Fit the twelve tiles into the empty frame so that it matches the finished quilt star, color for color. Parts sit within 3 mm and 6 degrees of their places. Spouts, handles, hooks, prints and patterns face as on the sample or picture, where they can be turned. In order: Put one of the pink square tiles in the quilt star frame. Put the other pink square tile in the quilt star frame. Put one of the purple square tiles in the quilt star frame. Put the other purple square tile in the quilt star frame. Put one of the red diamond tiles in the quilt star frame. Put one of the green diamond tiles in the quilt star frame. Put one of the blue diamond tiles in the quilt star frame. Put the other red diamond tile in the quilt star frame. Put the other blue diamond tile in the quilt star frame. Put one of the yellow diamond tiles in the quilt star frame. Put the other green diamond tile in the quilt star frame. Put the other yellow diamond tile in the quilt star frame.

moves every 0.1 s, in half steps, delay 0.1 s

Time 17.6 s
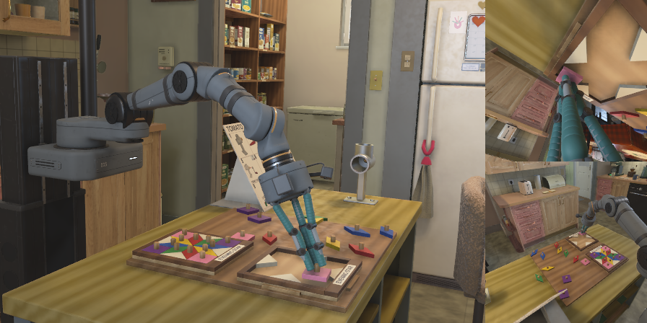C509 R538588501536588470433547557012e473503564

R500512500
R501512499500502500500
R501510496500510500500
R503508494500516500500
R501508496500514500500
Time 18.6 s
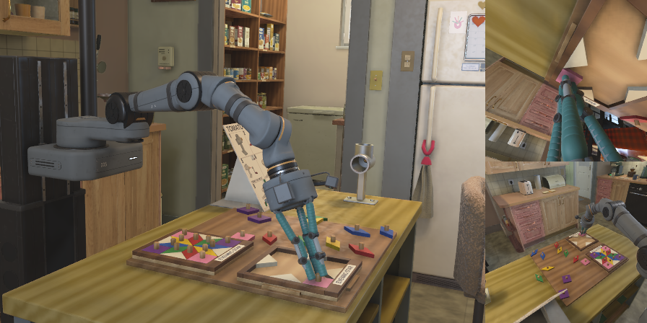C509 R539592500532588466439547564012e476508565

R500500500500500500510
R500500500500500500508
hold
hold
R500498500
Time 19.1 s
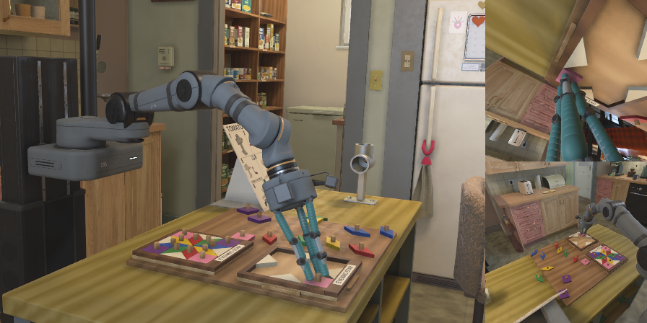C509 R539592500533588466439547564020e476507565

R497480503501498501500
R492464514502496504500
R478466545503490508500
R465478574505484515500
R458488589505480518500
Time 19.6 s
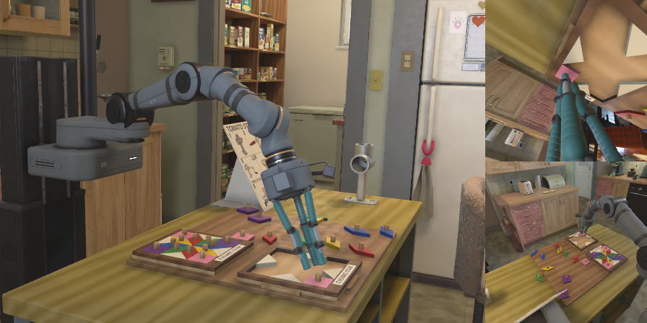C509 R536586504531590468435544562021e475501567

R455494592506480520500
R452498592508480518500
R453500592509478519500
R453502595509478519500
R454504594511478518500
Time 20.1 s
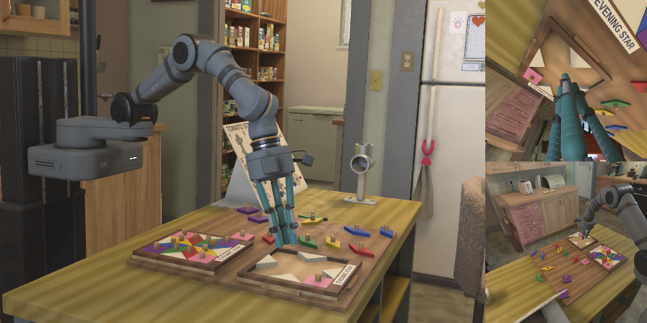C509 R524584529522595478418530550021e472485580

R454504594511478518500
R454506591511478518500
R454508591512478517500
R454510591510478515500
R456510585512478514500
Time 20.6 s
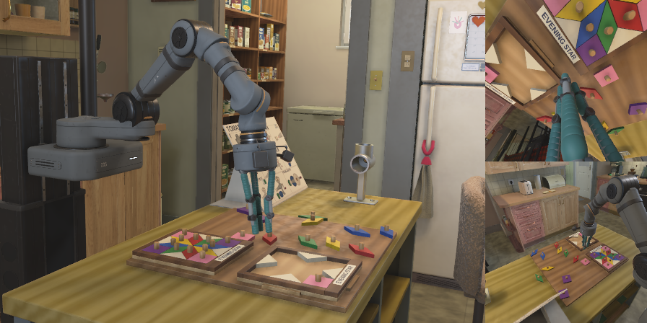C509 R512586554510599490407513533021e469476591

R462510576510480512500
R470512562509484511500
R476512549509488508500
R483512533506492505500
R491510519
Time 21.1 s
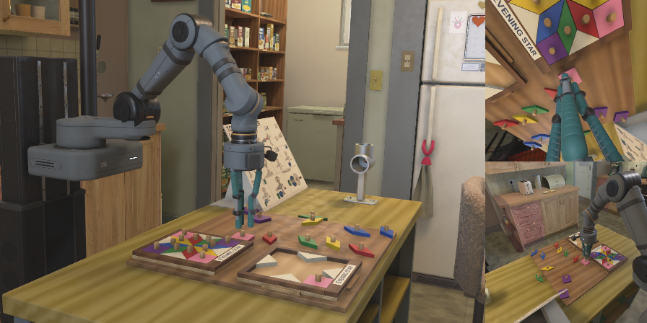C509 R503589573502600499402502518021e469473598

R496506507
R499502501501500501500
hold
hold
hold
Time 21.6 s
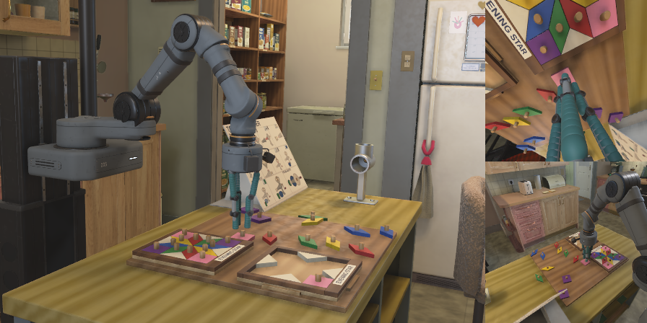C509 R502590575500600500401500516021e469473599

R506502500
R510506498
R508510500
R506512500
R503514500
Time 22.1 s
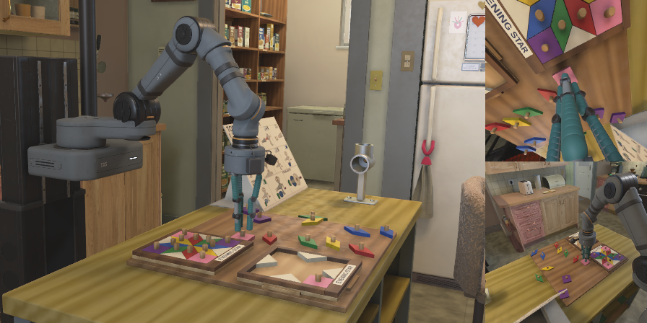C509 R503591575500600500401500516021e470474598

R500518500
R500516500
R500510500
R500506500
hold
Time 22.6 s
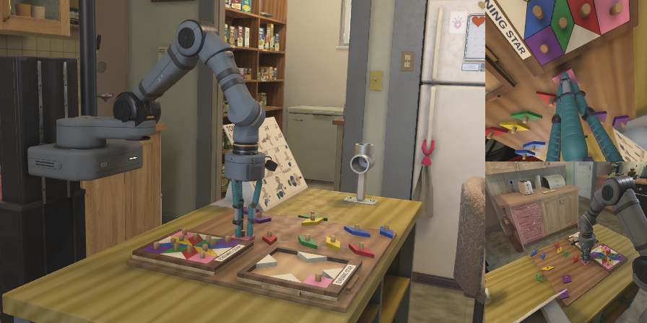C509 R503595575500600500401500516021e472476597

R500502500
hold
R500500500500500500479
hold
hold
hold
